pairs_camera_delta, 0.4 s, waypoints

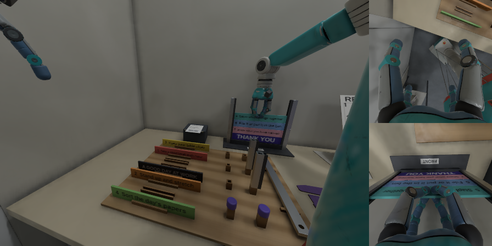R 350 -36 608, 0 95 30, -45 -27 85, 9, tips 0 -10 123, 11 0 123, 0 12 123, -12 0 123. L -250 -56 130, 0 96 30, 70 -21 69, 126, tips 0 73 123, 73 0 123, 0 -73 123, -73 0 123. Base. Head -46 17. Camera 310, 0 -95 -30

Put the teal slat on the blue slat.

R: position x=-3 y=-24 z=-10 rotation rx=-0.1 ry=-0.1 rz=+0.0 grip=+28 thumb thumb_x=+0 thumb_y=-16 thumb_z=+0 index index_x=+16 index_y=+0 index_z=+0 middle middle_x=+0 middle_y=+15 middle_z=+0 ring ring_x=-16 ring_y=+0 ring_z=+0 | L: position x=+0 y=+0 z=+0 | base forward=+0 left=+0 turn_left=+0.0
